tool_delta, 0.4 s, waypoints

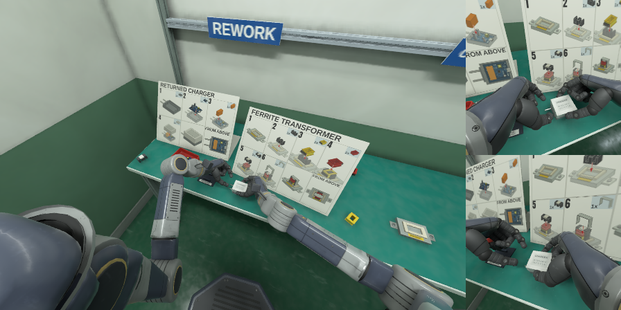R 34 609 367, -69 66 30, 39 -1 92, 25, tips 15 20 124, 16 74 125, 7 45 63, -10 43 56, -22 41 51. L -19 585 389, 54 82 -21, -37 0 -93, 18, tips 15 -24 125, 15 -70 125, 6 -44 74, -10 -40 66, -22 -39 59. Base. Head 14 48. Camera 641, 0 75 67, 100 0 0

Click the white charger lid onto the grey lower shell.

R490500509500500500485t504529492i503471492m500500500r500499500l501499501 L500500500500500500499t500500500i500500500m500500500r500500500l500500499 B500500500 E499500
